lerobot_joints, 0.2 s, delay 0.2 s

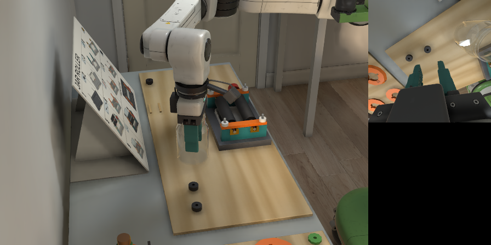R joints 2 96 -92 70 -83 90 -98, 800 335 144, -1 0 -100, -26 -97 1, 33. Torso joints 325. Base. Camera 884 1283 796, -6 -84 -54, -100 8 -3
{"j1.pos": 2.5, "j2.pos": 96.0, "j3.pos": -92.3, "j4.pos": 70.0, "j5.pos": -83.2, "j6.pos": 90.3, "j7.pos": -97.5, "grip.pos": 35, "t1.pos": 325.4, "forward.pos": 0.0, "left.pos": 0.0, "turn_left.pos": 0.0}

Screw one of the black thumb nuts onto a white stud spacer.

{"j1.pos": 1.6, "j2.pos": 90.4, "j3.pos": -96.1, "j4.pos": 69.2, "j5.pos": -87.4, "j6.pos": 84.6, "j7.pos": -97.5, "grip.pos": 35, "t1.pos": 325.5, "forward.pos": 0.2, "left.pos": 0.2, "turn_left.pos": 0.0}
